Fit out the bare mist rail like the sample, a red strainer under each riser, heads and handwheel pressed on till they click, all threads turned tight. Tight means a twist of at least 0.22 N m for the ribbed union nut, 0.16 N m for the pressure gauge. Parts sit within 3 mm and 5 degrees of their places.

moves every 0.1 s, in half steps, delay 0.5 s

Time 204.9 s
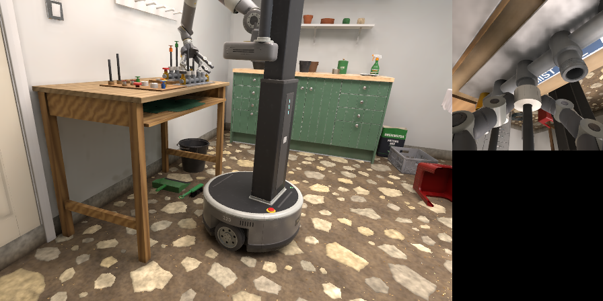C519 R449522694521586454594495533030t500472675i530612668m500525678r470618663e463400655

R507498499500586500500i500495503m500470488r500492505
R506498497500586500500i500493504r500492504
R506498497500582500500
R504498496500576500500t500518494r500495502
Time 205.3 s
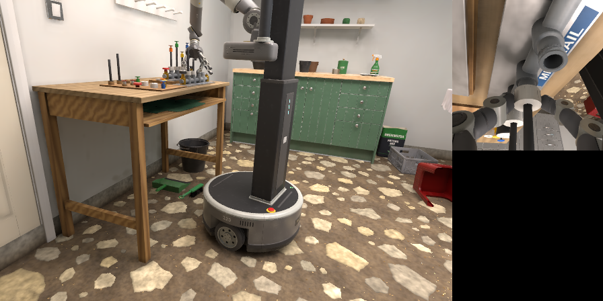C519 R449522694493587450597495478030t500472675i530608670m500526678r470608669e466396656

R504498496500566500500i500497502r500496502
R503498497500558500500
R503498497500552500500i500497501m500471488
R502498496500550500500i500500499
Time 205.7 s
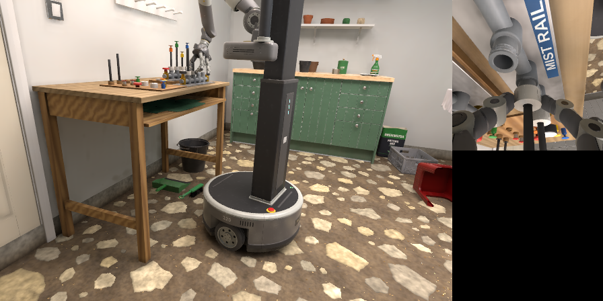C519 R450522694464586465563495423030t500472675i530602673m500526678r470598675e468392649

R500498497500546500500i500500499m500472489e492500447
R501498499501536499500i500497501
R501498499501522499500
hold
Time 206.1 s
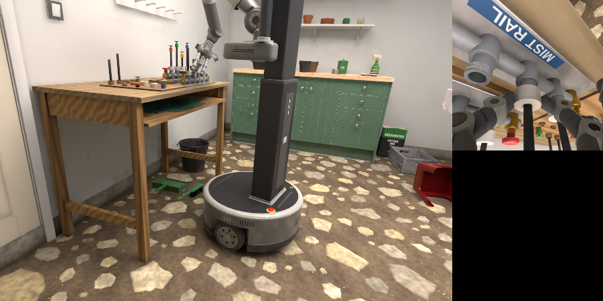C519 R451522693452586484522495403030t500472675i530599675m500525678r470595676e467389640

hold
Rt500514496m500479493
R501500501500502500500t500505499m500493498
Rt500499500i500501500m500501500
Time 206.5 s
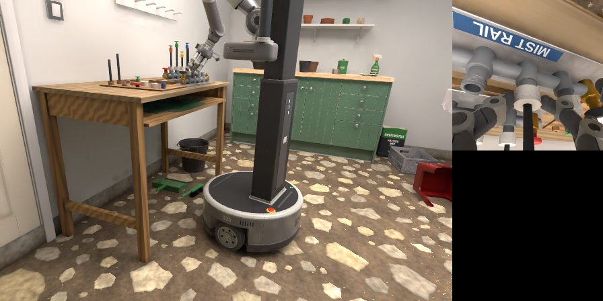C519 R451522693450587498497495400031t500471676i530596675m500525677r470594677e466389631

R500500503499502501500t500498500m500502500
R499500501499500501500t500497500m500502500
Rt500496500m500503500
Rt500496500i500513492m500505500r500515492
R499496499500498500500i500517490m500505500r500517491
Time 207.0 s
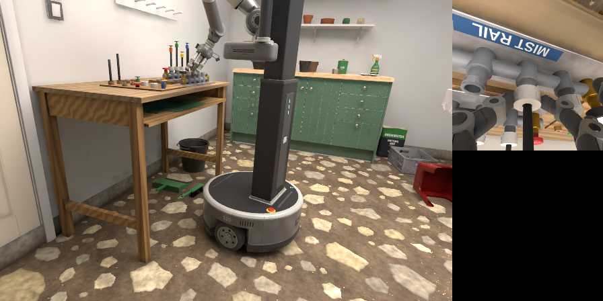C519 R451522693450587498497496400033t500470676i530596676m500527678r470594677e466389631

R501482499t500498500i500516490m500503500r500517490
R501460499501498499500i500515490r500516489
R499430496500488494500i500512491r500514489
R495406494499474493500i500509493e562446464
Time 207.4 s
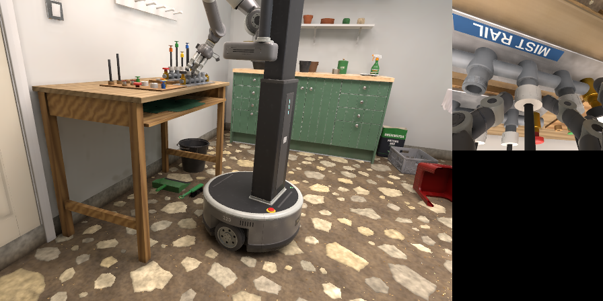C519 R451522693450586497497495400041t500467676i530599675m500531678r470597675e466389631

R492396488500460489500i500504496r500505495e560454461
R487398480502448485500e558460465
R477406464504438480500i500502498
R468420451506432480500i500505496
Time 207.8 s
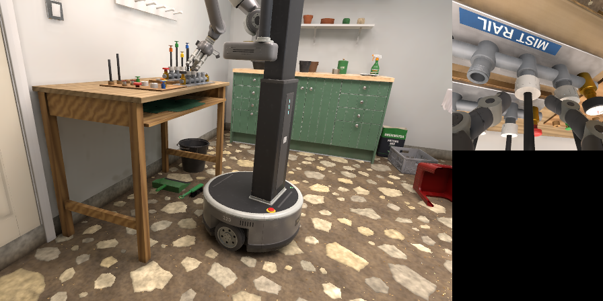C519 R450513693451587495501495400046t500465676i530620661m500534678r470619662e473382627

R456444437509430481500r500501500
R446470427511430482500i500503497
R441492421513430485500
R439508420515432486500
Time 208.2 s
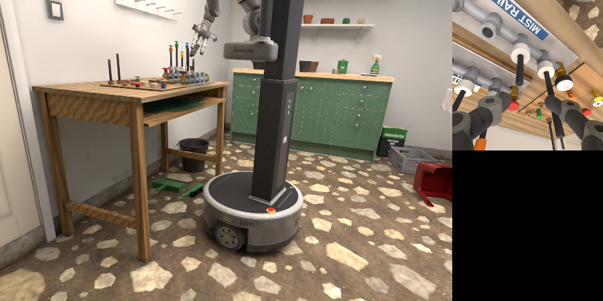C519 R448491687465592481537495407046t500465676i530621660m500534678r470624657e487373619

R438518421517432489500
R435526421519432491500
R431532417519434494500
R428538414517438498500
